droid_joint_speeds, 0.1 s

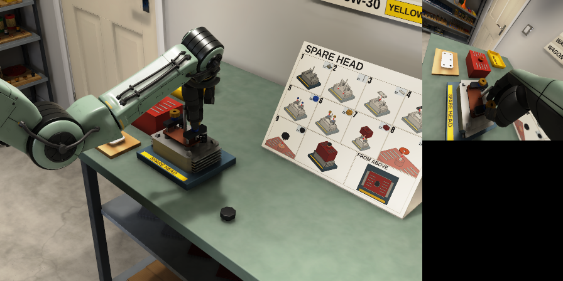R joints -1 35 75 29 -86 -50, 733 125 147, 0 0 -100, 57 82 0, 16, tips 20 39 148, 30 73 150, 8 74 149, -13 52 67. Torso joints 752. Base. Camera 111 -810 785, 49 69 -53, 81 -58 0

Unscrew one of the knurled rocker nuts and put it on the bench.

[0.00, 0.03, 0.19, 0.00, -0.19, 0.11, 0.99, 0.000, 0.000, 0.000, 0.000, 0.000, 0.000, 0.000, 0.000, 0.000, 0.000, 0.000, 0.000, 0.000, 0.000, 0.000, 0.00]
